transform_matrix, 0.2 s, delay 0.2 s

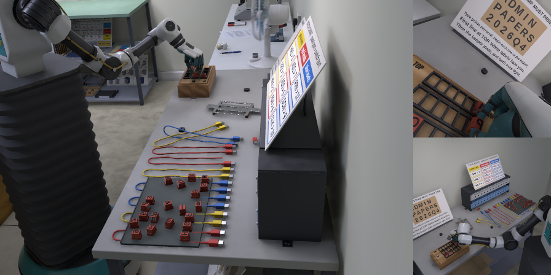R 594 -272 934, 0 0 -100, 59 -81 0, 7, tips 16 31 124, 16 61 126, 6 45 63, -10 43 56, -22 42 51. Base. Camera -595 -1586 1570, 60 64 -48, 70 -71 -7
matrix: 0.809 0.588 -0.005 0.594 0.588 -0.809 -0.001 -0.272 -0.004 -0.002 -1.000 0.934; gripper: 0.007; thumb: 0.016 0.031 0.124; index: 0.016 0.061 0.126; middle: 0.006 0.045 0.063; ring: -0.010 0.043 0.056; little: -0.022 0.042 0.051
base: 0.000 0.000 0.000

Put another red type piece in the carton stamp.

matrix: 0.793 0.609 -0.006 0.595 0.609 -0.793 -0.008 -0.271 -0.010 0.003 -1.000 0.934; gripper: 0.000; thumb: 0.017 0.040 0.122; index: 0.017 0.052 0.123; ring: -0.011 0.043 0.055; little: -0.021 0.042 0.051
